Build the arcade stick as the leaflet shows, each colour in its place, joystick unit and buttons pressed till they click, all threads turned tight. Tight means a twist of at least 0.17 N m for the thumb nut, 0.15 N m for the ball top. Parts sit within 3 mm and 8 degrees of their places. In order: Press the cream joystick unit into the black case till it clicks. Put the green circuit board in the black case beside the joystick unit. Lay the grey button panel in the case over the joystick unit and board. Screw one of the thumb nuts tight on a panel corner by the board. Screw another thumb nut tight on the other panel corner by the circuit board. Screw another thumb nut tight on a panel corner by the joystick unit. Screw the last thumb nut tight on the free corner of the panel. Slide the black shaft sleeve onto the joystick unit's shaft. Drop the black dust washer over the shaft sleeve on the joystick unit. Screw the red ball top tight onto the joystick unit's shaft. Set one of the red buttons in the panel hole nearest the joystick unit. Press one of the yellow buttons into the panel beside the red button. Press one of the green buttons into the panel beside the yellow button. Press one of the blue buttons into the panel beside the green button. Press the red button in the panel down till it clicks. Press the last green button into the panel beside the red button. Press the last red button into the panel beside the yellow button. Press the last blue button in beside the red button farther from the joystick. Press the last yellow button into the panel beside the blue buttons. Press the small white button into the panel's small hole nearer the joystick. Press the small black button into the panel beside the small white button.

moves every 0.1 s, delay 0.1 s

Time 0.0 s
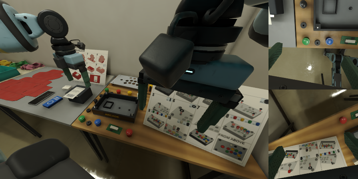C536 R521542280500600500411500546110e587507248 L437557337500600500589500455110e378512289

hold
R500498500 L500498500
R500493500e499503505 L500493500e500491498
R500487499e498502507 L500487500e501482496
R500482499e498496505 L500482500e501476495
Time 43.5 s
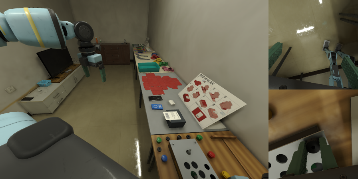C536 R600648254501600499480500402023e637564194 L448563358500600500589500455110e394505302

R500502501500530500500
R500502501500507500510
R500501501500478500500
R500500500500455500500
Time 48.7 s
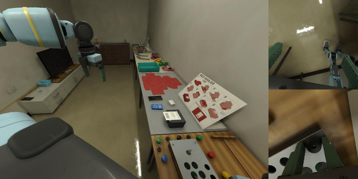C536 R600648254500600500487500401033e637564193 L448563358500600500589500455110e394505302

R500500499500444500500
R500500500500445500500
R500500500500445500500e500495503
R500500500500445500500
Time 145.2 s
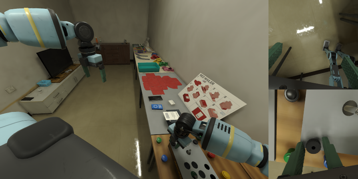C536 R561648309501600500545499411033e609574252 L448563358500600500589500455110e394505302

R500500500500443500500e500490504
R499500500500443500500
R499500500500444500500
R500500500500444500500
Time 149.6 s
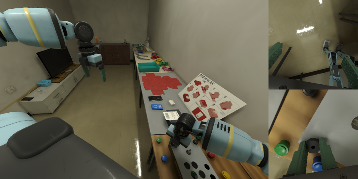C536 R561648309501600500574499433022e609574253 L448563358500600500589501455110e394505302

R501499502500557500500
R501499502499557500500
R501499501499553500500
R501499501500533500500
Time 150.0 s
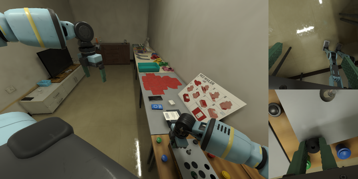C536 R561648309501600500486500401022e608577252 L448563358500600500589500455110e394505302

R501499501500512500500
hold
hold
R501499501500475500510
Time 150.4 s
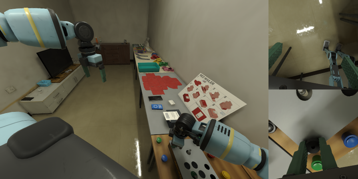C536 R561648309501600500457500410022e608579251 L448563358500600500589500455110e394505302

R501499501500451500500e502490504
R500500501500443500500
R499501500500443500500
R500499500500443500500
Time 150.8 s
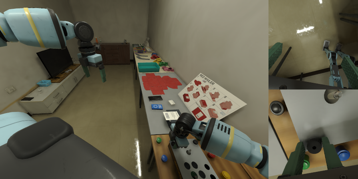C536 R561648309501600500514499401032e608575252 L448563358500600500589501455110e394505302

R500500499500443500500
R500500500500443500500e500490503
R500500500500443501500
R500499500500443501500
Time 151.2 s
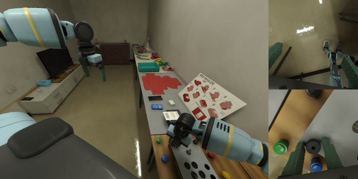C536 R561648309501600500578499438032e608572253 L448563358500600500589500455110e394505302

R500501500500443500500
R500500500501443500500
R500500500501444500500
R500500500500444500500e499491503
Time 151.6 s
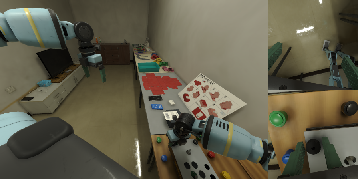C536 R561648309500600500595500530032e608569254 L448563358500600500589500455110e394505302

R499500500500443500500
R500499500500443500500
R500500500500443500500
R501500500500443500500
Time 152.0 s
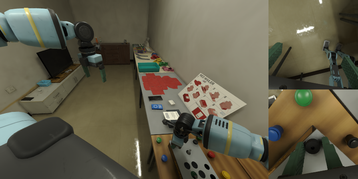C536 R561648309501600500539500592032e608567255 L448563358500600500589500455110e394505302

R501500500500443500500
R500500500500443500500
R499500500500443500500e499493503
R499500500500443500500
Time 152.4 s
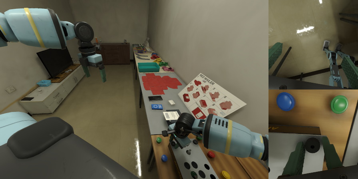C536 R561648309501600500465501594032e608565256 L448563358500600500589500455110e394505302

R500500500500444500500
R501499500500444500500
R500500500500443500500
R499500500500443500500
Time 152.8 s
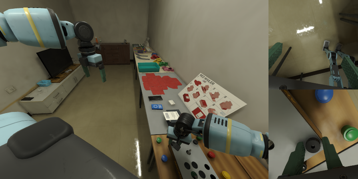C536 R561648309501600500403501524032e607562257 L448563358500600500589500455110e394505302

R500500500500447500500
R500500500500467500500
R500500500500493500487
R500500500500522500500e500498500
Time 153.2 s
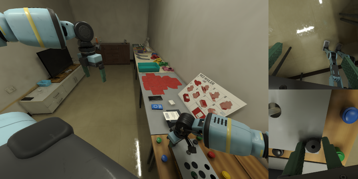C536 R561648309501600500411500454032e607562257 L448563358500600500589500455110e394505302

R501500500500546500500
R501500500500556500500
R500500500500557500500
R500500500500557500496
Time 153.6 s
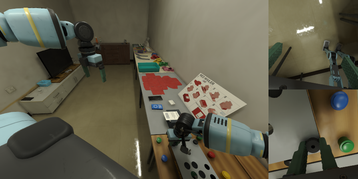C536 R561648309501600500400501498022e607562257 L448563358500600500589500455110e394505302

R500500500500557500500
R500500500500556500500e500502499
R499500500500557501500
R499500500500557501500
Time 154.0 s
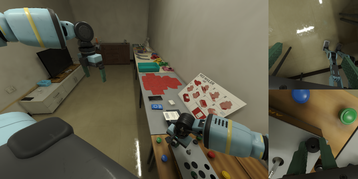C536 R561648309501600500442501581022e608564256 L448563358500600500589500455110e394505302

R499500501500557501500
R499500501500557500500
R499500501500557500500e500503500
R499500501500557501500
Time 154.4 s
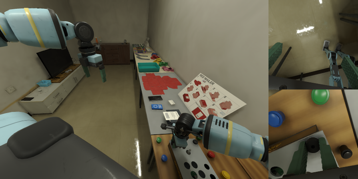C536 R561648309501600500514500599022e608567255 L448563358500600500589501455110e394505302

R499500502500557501500
R499500502500557501500
R499500502500557500500
R500500502500557500500
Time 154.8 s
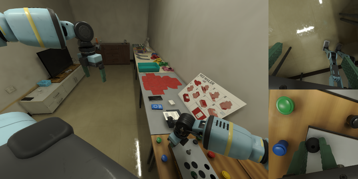C536 R561648309501600499590500544022e608569255 L448563358500600500589501455110e394505302

R500500503500557500500e500504498
R500500503500557500500
R500500503501557500500
R501500503500557500500
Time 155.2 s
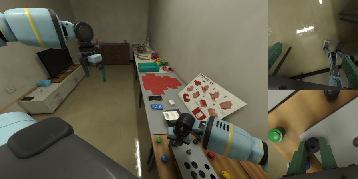C536 R561648309500600499592499460022e608571254 L448563358500600501589500455110e394505302

R501500502500557500500
R501500502500557499500
R501500502500557499500e499505499
R501500502500557500500
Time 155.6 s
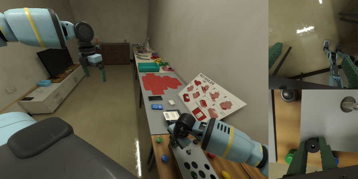C536 R561648309500600499529499404022e608575252 L448563358500600500589500455110e394505302

R501500502500553500500
R501500501500533500500
R501500501500512500500
hold
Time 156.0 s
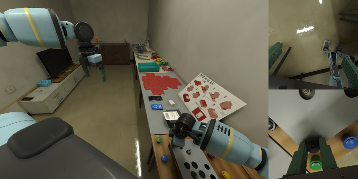C536 R561648309500600500462500408022e608578251 L448563358500600500589500455110e394505302

hold
R501500501500476500510
R501500501500451500500
R500500500500443500500
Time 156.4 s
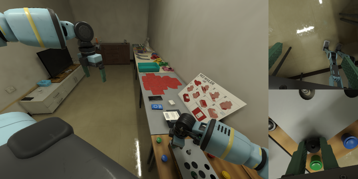C536 R561648309500600500471500404032e608578251 L448563358500600500589500455110e394505302

R500500499500443500500e501489504
R500499500501443500500
R500500500501443500500
R500500500500443500500
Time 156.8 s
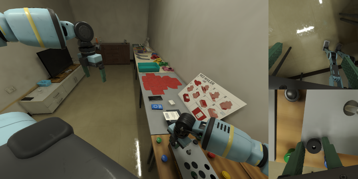C536 R561648309500600500554500416032e609573253 L448563358500600500589500455110e394505302

R500500500500443500500
R500500500500443500500
R500500500500443500500e499491503
R500500500500444500500
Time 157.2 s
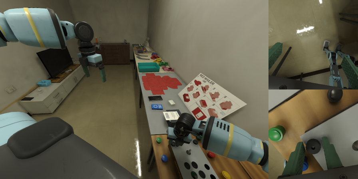C536 R561648309500600499599500487032e608571254 L448563358500600500589500455110e394505302

R500499500501444500500
R500501500500443500500
R501500500500443500500
R500500500500443500500
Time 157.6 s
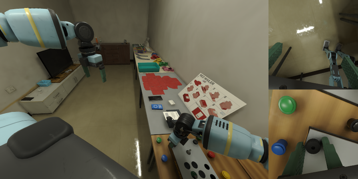C536 R561649309501600500574500567032e608568255 L448563358500600500589500455110e394505302

R500500500500443500500
R500500500500443500500e500492503
R500500500500443500500
R500499500500443500500
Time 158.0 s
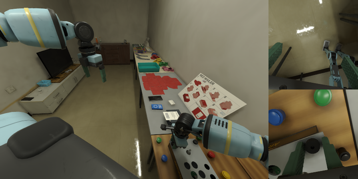C536 R561649309501600500497500600032e608565256 L448563358500600500589501455110e394505302

R500499500500443501500
R500500500500443501500
R500500500500443500500
R500500500500444500500e498494503
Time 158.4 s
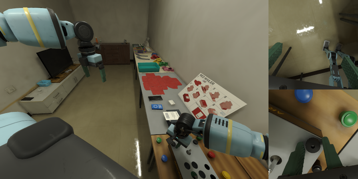C536 R561648309500600500421500562032e608563256 L448563358500600500589500455110e394505302

R500500500500444500500
R500500500501443500500
R500500500501447500500
R500500500500467500500
